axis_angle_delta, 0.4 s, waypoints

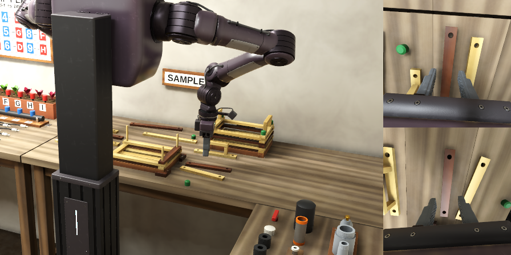R 323 -225 870, 0 0 -100, -97 -25 0, 41. L 450 338 843, 0 0 -100, 100 -2 0, 41. Base. Camera -1244 -744 1535, 89 33 -33, 36 -93 4

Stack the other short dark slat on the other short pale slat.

right position: 0.4 -1.5 -2.8; rotation: 0.00 -0.02 -1.00 10.3
left position: 0.0 0.0 0.0
base: 0.0 0.0 0.0
